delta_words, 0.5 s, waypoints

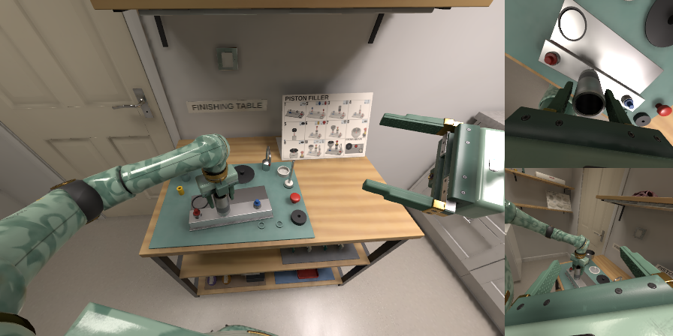R 197 182 214, -87 7 48, 42 -39 82, 110. L -100 501 347, 0 100 -1, 88 0 48, 58. Base. Camera 627, 0 71 70, 100 0 0

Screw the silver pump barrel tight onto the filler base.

R right 0 tipaway 0 L away 1 ccw 64
